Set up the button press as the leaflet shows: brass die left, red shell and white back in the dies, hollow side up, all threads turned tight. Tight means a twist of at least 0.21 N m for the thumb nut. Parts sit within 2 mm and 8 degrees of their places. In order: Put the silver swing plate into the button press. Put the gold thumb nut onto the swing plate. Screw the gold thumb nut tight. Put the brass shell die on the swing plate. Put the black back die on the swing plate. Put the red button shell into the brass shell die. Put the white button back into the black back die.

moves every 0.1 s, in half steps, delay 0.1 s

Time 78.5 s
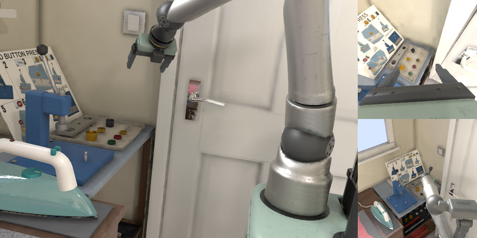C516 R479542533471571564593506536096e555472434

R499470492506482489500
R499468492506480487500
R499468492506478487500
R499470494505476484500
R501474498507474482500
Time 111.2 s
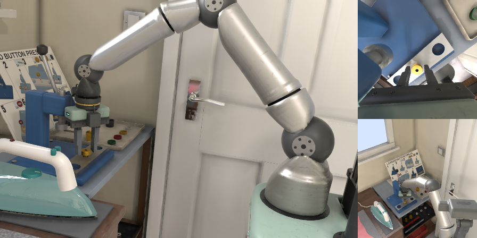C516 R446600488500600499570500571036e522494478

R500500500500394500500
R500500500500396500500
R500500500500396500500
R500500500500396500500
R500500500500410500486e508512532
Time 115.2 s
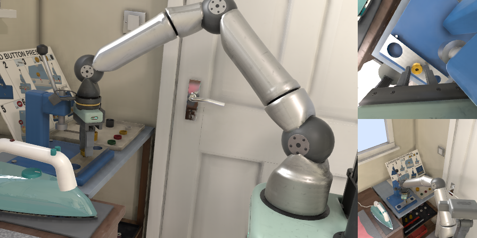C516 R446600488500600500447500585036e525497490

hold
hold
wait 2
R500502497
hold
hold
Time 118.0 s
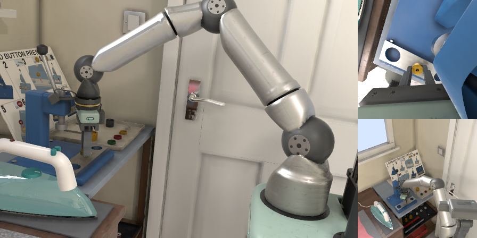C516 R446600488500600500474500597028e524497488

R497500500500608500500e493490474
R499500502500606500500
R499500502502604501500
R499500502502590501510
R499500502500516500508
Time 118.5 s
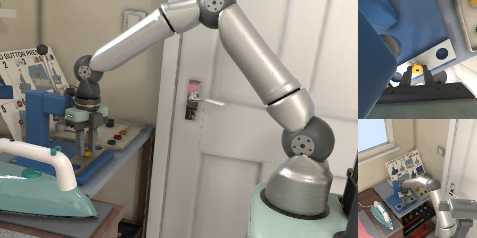C516 R446600488500600500568500574028e522494479

R499500502500438500500
R500500500500402500500
R501500498500396500500e508510535
R500500500500396500500
R502500501500396500500
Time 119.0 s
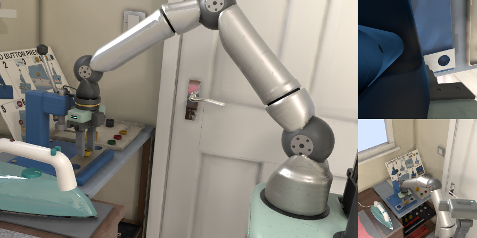C516 R445600488500600500528500596036e523495483

R500500500500396500500
R500500500500410500486
R500500500500484500500
R500502500500564500500e497494485
R498502499500598500500
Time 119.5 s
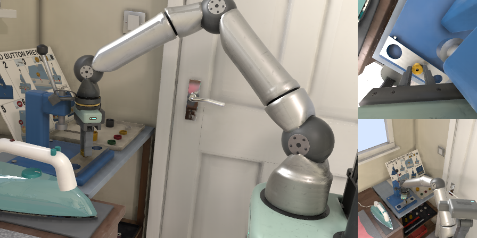C516 R446600488500600500458500591029e524497489

R499502502500606500500
R499502502500606500500
R499502502500604500500
R500500500501604498500
R500500500500590500510e495496478
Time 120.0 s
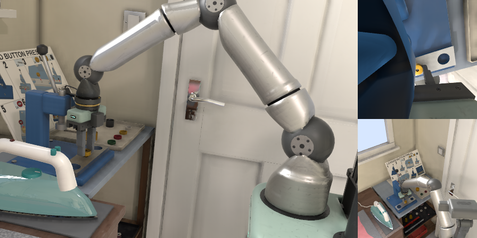C516 R445600488500600499552500586028e522494481

R500500500500516500508
R500500500501438498500
R499500502500404500500
R500500500500398500500
R502500501502398501500
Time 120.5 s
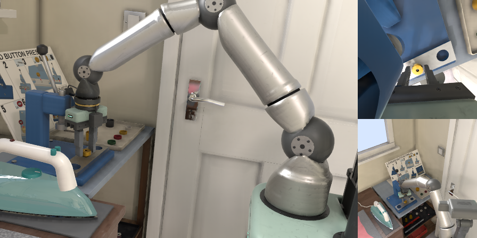C516 R445600488500600499547500588036e523495481

R500500500500398500500e508510535
R500500500500398500500
R500502500500406500500
R501500498500442500500
R500500500500480500500
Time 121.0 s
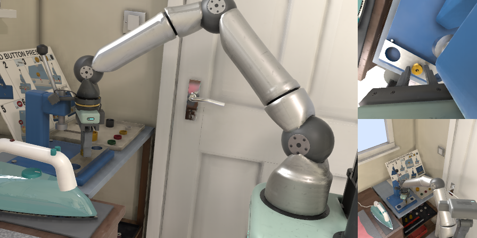C516 R445600488500600500455500589036e525497490

hold
hold
R500500500500542500486
R500500500500582500500
R498500499500598500500e494492475
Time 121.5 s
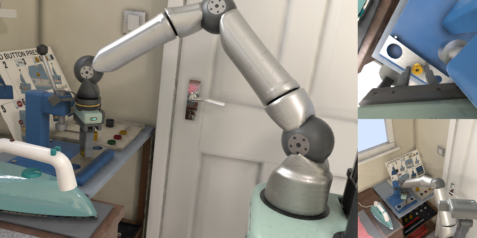C516 R446600488500600500458500591032e524497489

R499500502500604500500
R499500502500604500500
R499500502500604500500
R499500502500604500500
R499500502500590500510
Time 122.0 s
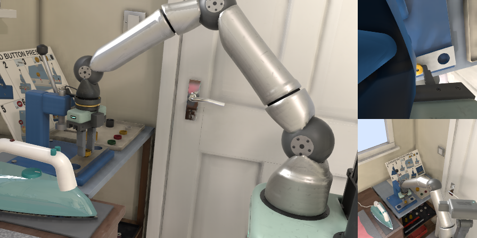C516 R446600488500600500552500586028e522495481

R499500502500516500508
R500500500500436500500
R500500500500402500500e508508535
R500500500500396500500
R500500500500396500500
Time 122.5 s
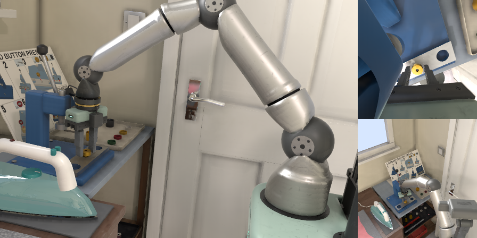C516 R445600488500600500546500589036e522495482

R501500498500394500500
R500502500500396500500
R500500500500412500486
R500500500500484500500e503504510
R500500500500564500500
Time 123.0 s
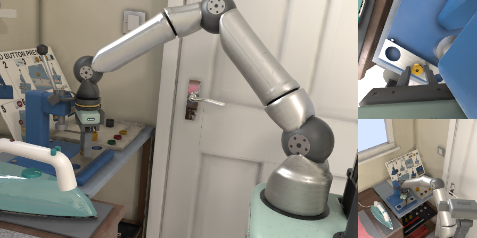C516 R445600488500600500454500589029e524497489

R500500500500598500500
R500500500500604500500
R500500500500606500500
R500500500500604500500
R500500500500604500500
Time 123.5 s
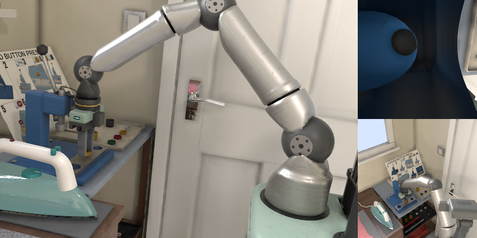C516 R445600488500600500534500594028e523495482

R500500500500590500510e493494479
R500500500500516500508
R500500500500436500500
R500500503500400500500
R499500502500394500500
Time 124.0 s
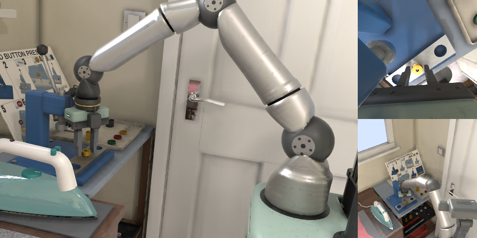C516 R446600488500600500563500577036e522494480

R500500500500396500500
R501500498500396500500e508512535
R500500500500396500500
R499500502500412500486
R500500500500484500500
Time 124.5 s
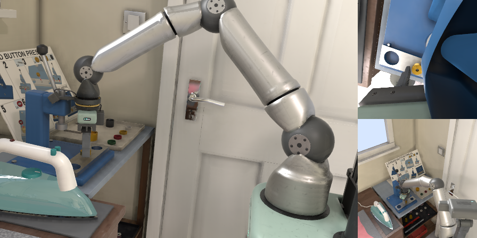C516 R445600488500600500468500595036e524497489

R501502498500564500500
R500502500500600500500
R500502500500606500500e494490472
R500502500500604500500
R500500500500604500500
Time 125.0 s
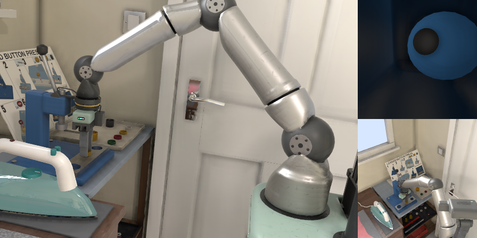C516 R445600488500600500514500599029e523495485

R500500500501604498500
R500500500501590498510
R500500500500518500507
R499500502500438500500
R499502502500404500500e508510535
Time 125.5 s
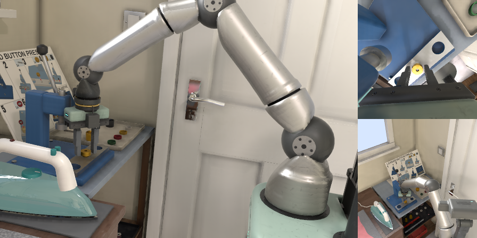C516 R445600488500600500576500565036e522494478

R500500500500398500500
R502498501500398500500
R500500500500398500500
R500502500500398500500
R500500500500404500500
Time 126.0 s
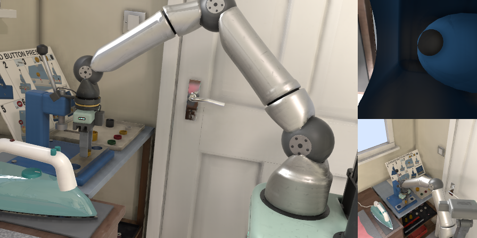C516 R445600488500600500490500600036e524496487

R500500500500442500500
R500500500500482500500
hold
hold
R500502500500540500486e499498494
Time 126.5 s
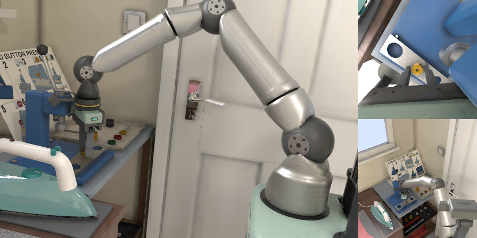C516 R445600488500600500447500585036e524498490

R500502500500582500500
R500500500500598500500
R499498502500602500500
R499498502500604500500
R499498502500606500500
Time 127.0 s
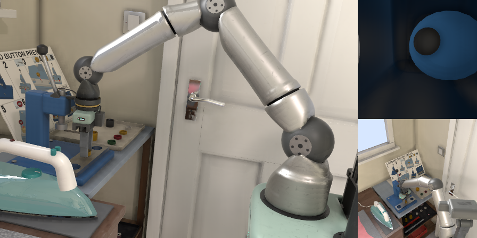C516 R446600488501600500514500599028e523496485

R499498502502604501500
R499498502502590501510e495494478
R499498502500516500508
R499500502500436500500
R500502500500402500500
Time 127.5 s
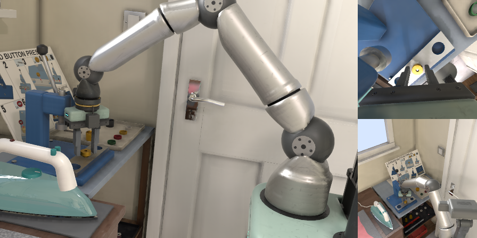C516 R445600488500600499576500566038e522494479

R501500498500394500500
R500500500502394501500
R500500500502396501500
R500500500500396500500e507514536
R500500500500410500486
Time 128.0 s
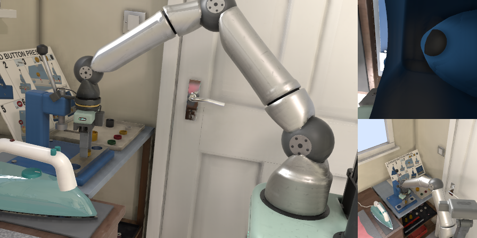C516 R445600488500600500487500599036e524496486

R500500500500486500500
R500500500501566498500
R500500500500598500500
R500500500500604500500
R500500500500606500500e493492474
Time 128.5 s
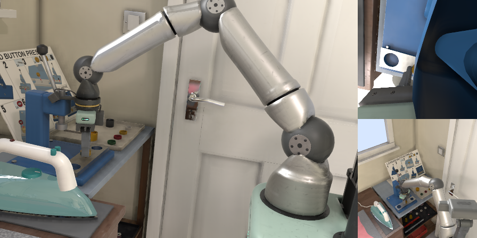C516 R445600488500600500494500600029e524496486

R500500500500604500500
R500500500500604500500
R500500500500590500510
R500500500500516500508
R500500500500436500500
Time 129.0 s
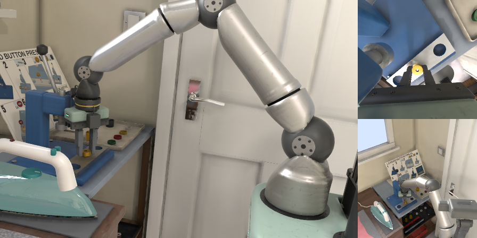C516 R445600488500600500579500562028e522494478

R500500500500400500500
R500500500500394500500
R500500500500396500500e509512537
R500500500500396500500
R502500501500396500500
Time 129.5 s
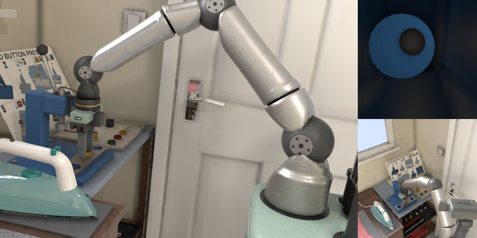C516 R445600488500600500508500600036e523496485

R500500500500410500486
R500500500500484500500
R500502500500564500500
R500502500500600500500
R500502500500606500500e494492472
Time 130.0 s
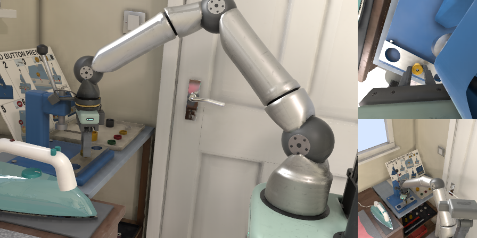C516 R446600488500600500474500597029e524497488

R500502500500606500504
R500502500500604500500
R499502502500604500500
R499502502500590500510
R499502502500516500507
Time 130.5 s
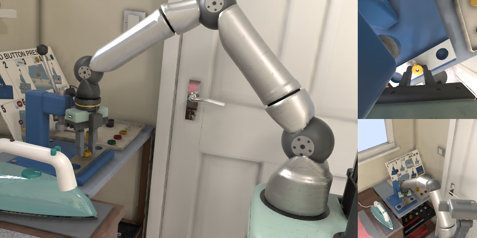C516 R445600488500600500568500573029e522494479

R500500500500438500500
R500500500500404500500
R500500500500398500500e507508536
R500498500500396500500
R502500501500398500500
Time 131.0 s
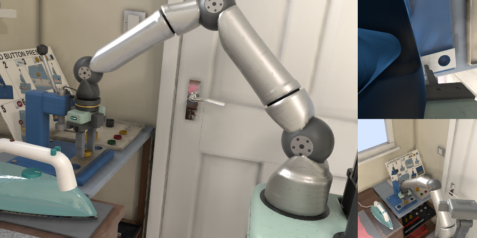C516 R445601488500600500529500596036e523495483

R501500498500398500500
R500500500500406500500
R500500500500442500500
hold
hold
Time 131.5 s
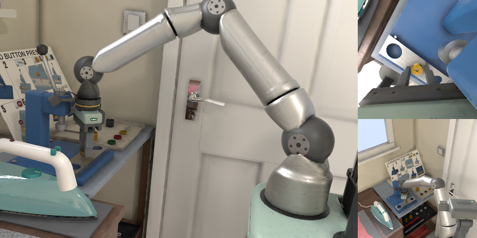C516 R446600488500600500448500585036e524498490

hold
R500500500500540500486e498498493
R500500500500582500500
R498500499500598500500
R497500500500602500500
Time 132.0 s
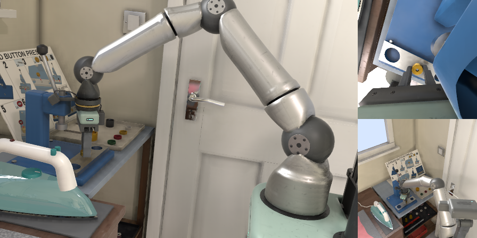C516 R446601488500600500475500597029e524497488

R499500502500604500500
R499500502502604501500
R499500502502604501504e494494472
R499500502500590500510
R499500502500516500507
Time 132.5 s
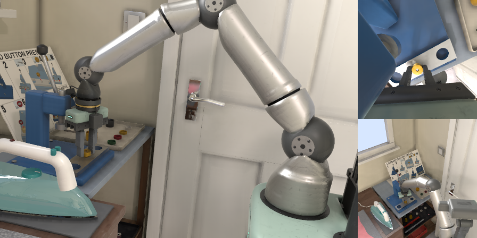C516 R446601488500600500568500574029e522494480

R498500499500436500500
R502500501500402500500
R500500500500396500500
R500500500500394500500
R500500500500396500500e507510536
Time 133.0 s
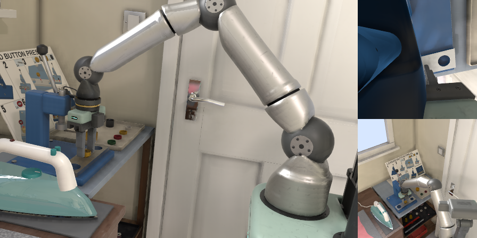C516 R445600488500600500528500596036e523495483

R500500500500396500500
R500500500502410501486
R500502500500484500500
R500500500500564500500
R500500500500600500500
